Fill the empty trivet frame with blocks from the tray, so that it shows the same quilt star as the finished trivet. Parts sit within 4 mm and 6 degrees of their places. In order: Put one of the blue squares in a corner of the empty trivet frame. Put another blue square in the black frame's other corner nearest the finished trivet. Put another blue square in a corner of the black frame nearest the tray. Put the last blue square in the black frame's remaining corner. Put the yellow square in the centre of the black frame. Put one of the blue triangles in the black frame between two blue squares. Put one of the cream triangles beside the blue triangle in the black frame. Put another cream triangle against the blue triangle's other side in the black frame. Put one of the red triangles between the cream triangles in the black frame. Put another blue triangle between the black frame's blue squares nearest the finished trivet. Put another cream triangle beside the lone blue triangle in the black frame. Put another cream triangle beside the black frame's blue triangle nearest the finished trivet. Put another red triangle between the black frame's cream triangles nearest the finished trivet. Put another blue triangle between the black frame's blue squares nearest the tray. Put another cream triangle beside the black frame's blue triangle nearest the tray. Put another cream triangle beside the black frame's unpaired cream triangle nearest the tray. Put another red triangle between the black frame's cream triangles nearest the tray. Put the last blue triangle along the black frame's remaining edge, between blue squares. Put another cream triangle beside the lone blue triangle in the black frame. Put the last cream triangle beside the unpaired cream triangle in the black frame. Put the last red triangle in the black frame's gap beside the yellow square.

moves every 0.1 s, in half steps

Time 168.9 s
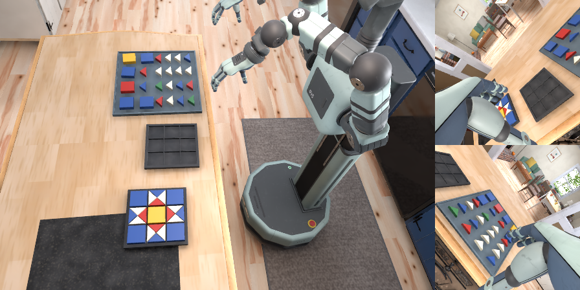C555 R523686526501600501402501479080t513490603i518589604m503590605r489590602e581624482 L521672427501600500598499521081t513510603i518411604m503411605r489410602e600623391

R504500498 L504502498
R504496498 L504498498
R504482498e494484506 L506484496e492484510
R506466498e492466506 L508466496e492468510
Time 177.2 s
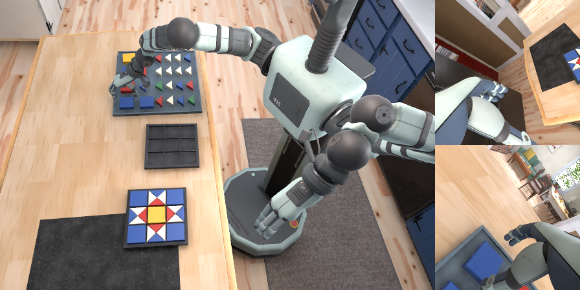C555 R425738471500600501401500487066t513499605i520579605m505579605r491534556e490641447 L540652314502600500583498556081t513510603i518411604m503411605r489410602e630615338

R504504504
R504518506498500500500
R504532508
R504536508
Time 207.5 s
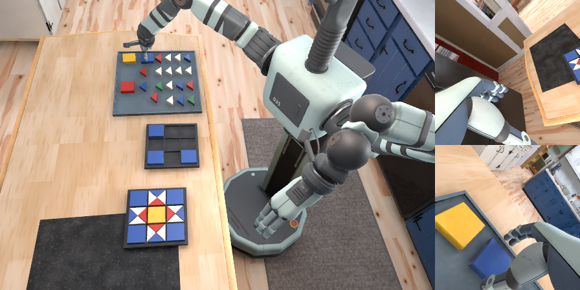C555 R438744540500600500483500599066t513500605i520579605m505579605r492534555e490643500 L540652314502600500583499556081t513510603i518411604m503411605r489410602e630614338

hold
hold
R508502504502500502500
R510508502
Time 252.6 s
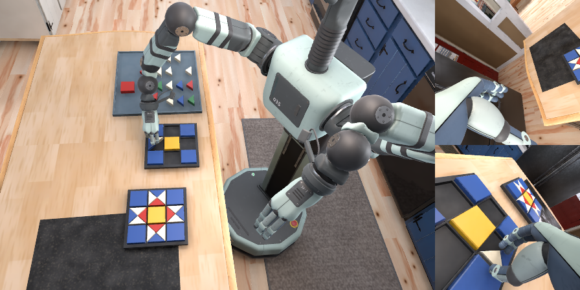C555 R459744426500600500509500400026t513519604i520558605m506558605r492535548e489636458 L540652314502600500583498556081t513510603i518411604m503411605r489410602e630615338

R506488510500504500500r500498505
R507490520500512500500r500499505
R507494542500524500500r500500504
R510498568500538500500r500500503
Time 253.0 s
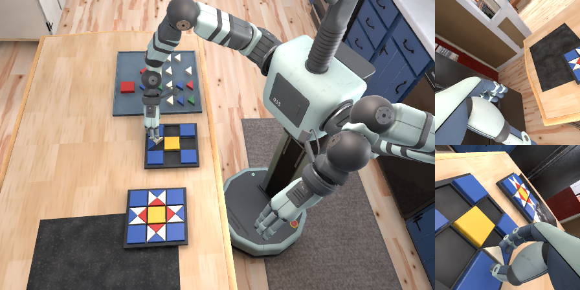C555 R460742431500600500496500400026t513520604i520559605m506559605r492534554e490633460 L540652314502600500583498556081t513510603i518411604m503411605r489410602e630615338

R513502592500552500500
R514502610500562500500t500499500
R514502618500568500500
R514502622500570500500
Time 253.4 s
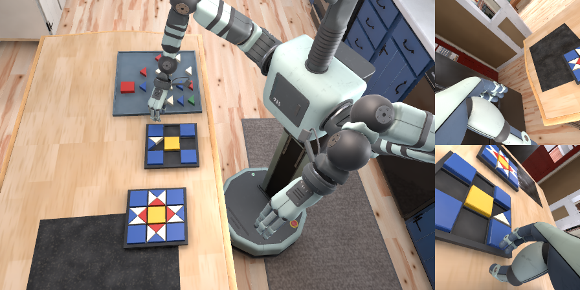C555 R462742453500600500452500412027t513519604i520559605m506559605r492534555e491629473 L540652314502600500583498556081t513510603i518411604m503411605r489410602e630615338

R516500622500570500500
R516500622500570500500
R516500618500568500500
R518500619500568500500
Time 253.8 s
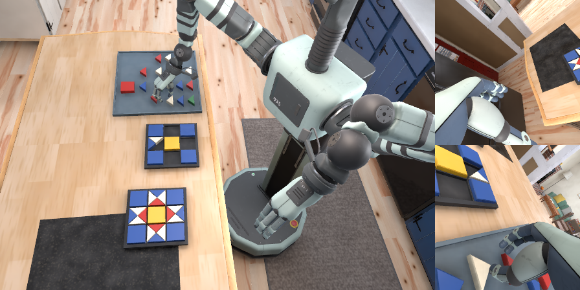C555 R465742477500600500415500447027t513519604i520559605m506559605r492534555e494628488 L540652314502600500583499556081t513510603i518411604m503411605r489410602e630614338

R518500615502566500500
R518502601502558500500
R515504580500544500500
R512506556500530500500
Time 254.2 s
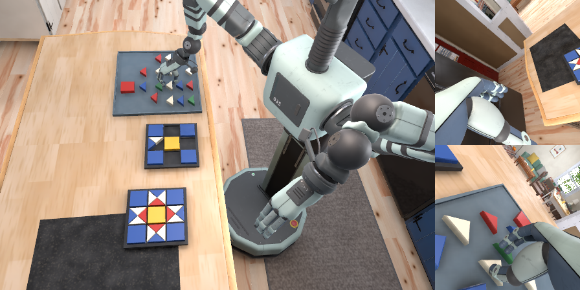C555 R467742495500600500402500481027t513519604i520559605m506559605r492534555e496629496 L540652314501600500583499556081t513510603i518411604m503411605r489410602e630614338

R509506534500518500500
R507504516
R506502508
hold
hold
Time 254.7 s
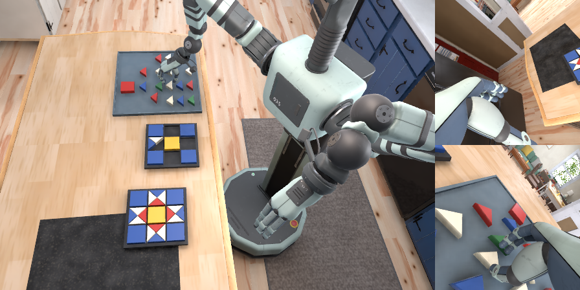C555 R467743499500600500401500489027t513519604i520559605m506559605r492534555e496629497 L540652314502600500583499556081t513510603i518411604m503411605r489410602e630614338

hold
hold
R506500502
hold
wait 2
